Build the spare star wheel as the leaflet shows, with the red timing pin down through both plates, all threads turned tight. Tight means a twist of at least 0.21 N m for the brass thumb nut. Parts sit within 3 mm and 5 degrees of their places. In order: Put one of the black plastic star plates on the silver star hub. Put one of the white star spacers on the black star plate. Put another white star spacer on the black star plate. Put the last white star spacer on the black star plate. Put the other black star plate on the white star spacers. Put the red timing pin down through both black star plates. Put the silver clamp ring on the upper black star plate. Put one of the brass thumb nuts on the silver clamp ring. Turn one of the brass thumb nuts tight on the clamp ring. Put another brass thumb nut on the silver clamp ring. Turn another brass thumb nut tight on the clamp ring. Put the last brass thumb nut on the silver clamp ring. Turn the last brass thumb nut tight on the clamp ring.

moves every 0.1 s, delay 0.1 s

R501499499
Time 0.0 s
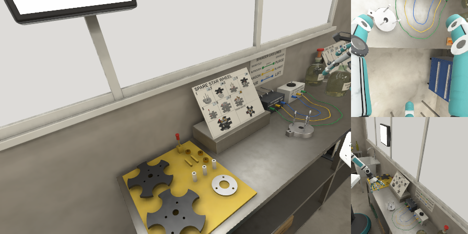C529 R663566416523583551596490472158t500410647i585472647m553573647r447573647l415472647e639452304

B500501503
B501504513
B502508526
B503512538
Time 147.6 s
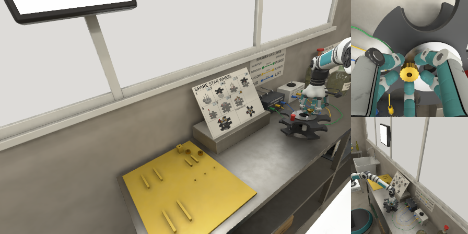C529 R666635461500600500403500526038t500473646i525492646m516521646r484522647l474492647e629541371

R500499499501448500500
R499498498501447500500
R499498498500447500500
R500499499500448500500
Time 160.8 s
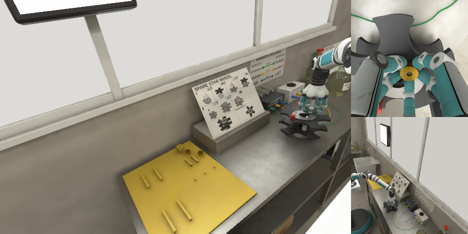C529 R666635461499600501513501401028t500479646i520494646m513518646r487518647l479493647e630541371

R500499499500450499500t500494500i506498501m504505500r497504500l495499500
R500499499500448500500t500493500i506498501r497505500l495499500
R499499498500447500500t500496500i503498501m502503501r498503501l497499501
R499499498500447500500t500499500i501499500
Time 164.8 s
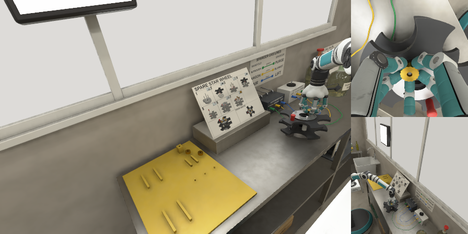C529 R666635461500600500404500471023t500481645i518494645m511516645r489516646l482494645e629542371

R500497499501553500500t500520488i472509480m483477481r519474479l529509480
R500497499500553500500r519474478l529510479
R500497499500553500500l528509480
R500497498500553500500r518475479
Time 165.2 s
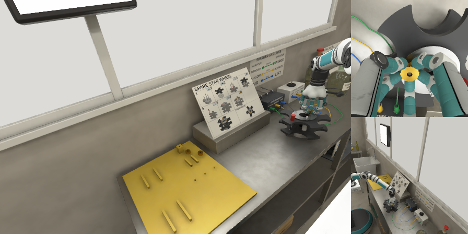C529 R666635461500600500408500539022t500481645i518494645m512515645r489515646l482494645e629542371

R500497498500553500500
R500497499500553500500i473510481m483478482l527509481
R500497499500552500500t500519489r517475480
R500497499500552500500
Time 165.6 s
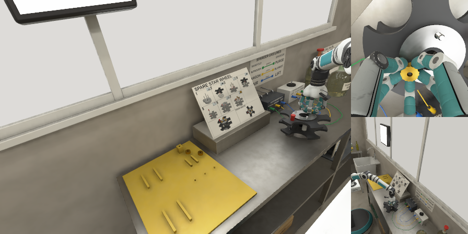C529 R666635461500600500472500596022t500481645i518494645m512515645r489515646l482494645e629542371

R500497499500553500500m483479482r517476480l526508482
R500497499500553500500i474509482m484479483
R500497499500553500500t500518489m484480483r516476481l525508483
R500497499500553500500
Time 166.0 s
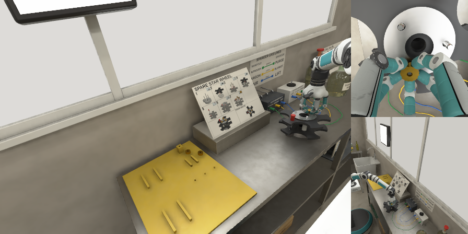C529 R666635461500600500539500592022t500481645i518494645m512515645r489515646l482494645e630542371

R500497499500553500500i475509483m485480484r516477482
R500497499500553500500
R500497499500553500500
R500497499500552500500
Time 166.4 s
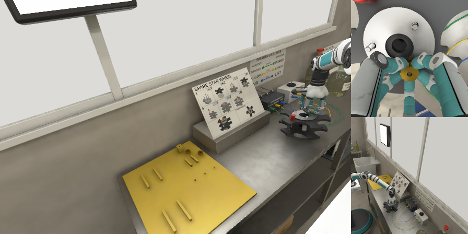C529 R666635461499600500593501537022t500481645i518494645m511515645r489515646l482494645e630542371

R500497499501552499500
R500497499500553499500
R500497499500553500500
R500497499500553500500
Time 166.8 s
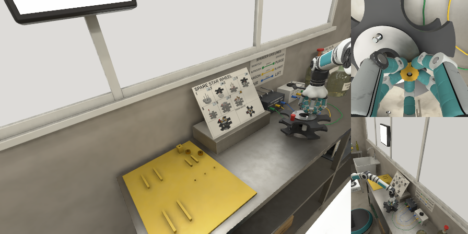C529 R666635461500600499592500460022t500481645i518494645m511515645r489515646l482494645e629542371

R500497499501553500500
R500497499501553500500
R500497499500553500500
R500496499500553500500
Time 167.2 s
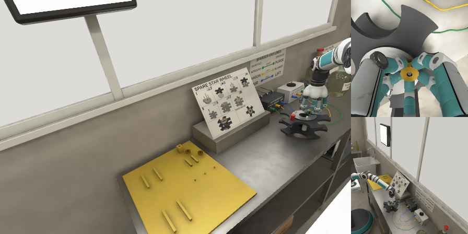C529 R666635461499600500536500407022t500481645i518494645m511516645r489515646l482494645e630541371

R500496499500549499500
R500497499500531500500
R500496499500511500500m486480485l524509484
hold
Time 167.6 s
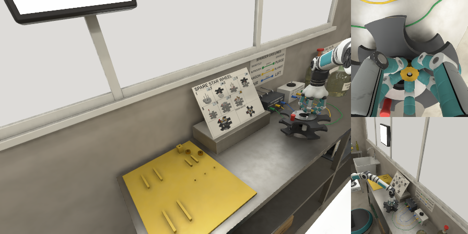C529 R666635461499600500480500402022t500481645i518494645m511516645r489515646l482494645e629542371

hold
R500497498500498500500t500513492i481506488m489485489r513482487l519507488
R500497499500497500500t500505498i493502497m496495497r505494497l507502497
R500497499501495500500t500499500i500499500m501500500r500501500l499500500
